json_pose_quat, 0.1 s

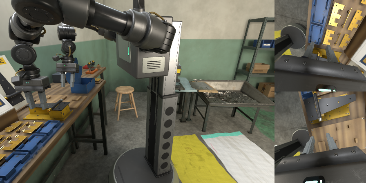R 442 -91 126, 15 32 -94, 91 -42 0, 40. L 546 131 120, 0 0 -100, 91 -42 0, 40. Base. Camera 371 782 396, -35 -86 -37, -93 37 0
{"right": {"position": [0.442, -0.091, 0.126], "rotation": [0.095, -0.829, -0.530, -0.152], "gripper": 0.040}, "left": {"position": [0.546, 0.131, 0.120], "rotation": [0.000, -0.843, -0.538, -0.003], "gripper": 0.040}, "base": [0.000, 0.000, 0.000]}

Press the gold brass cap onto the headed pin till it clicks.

{"right": {"position": [0.426, -0.108, 0.152], "rotation": [0.094, -0.829, -0.530, -0.149]}, "left": {"position": [0.548, 0.158, 0.148], "rotation": [0.001, -0.843, -0.538, -0.003]}}
